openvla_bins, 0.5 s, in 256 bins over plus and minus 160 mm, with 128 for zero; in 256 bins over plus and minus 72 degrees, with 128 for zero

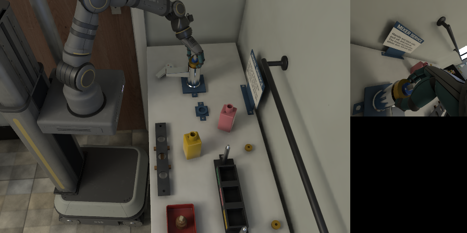R 79 -222 1251, 0 60 80, 68 59 -44, 41, tips 14 11 104, 17 65 105, 3 64 105. Base. Camera 1007, 0 -60 -80

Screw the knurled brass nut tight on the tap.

128 128 128 128 186 205 82 127 128 128 128 128 128 128 128 128 128 128 128
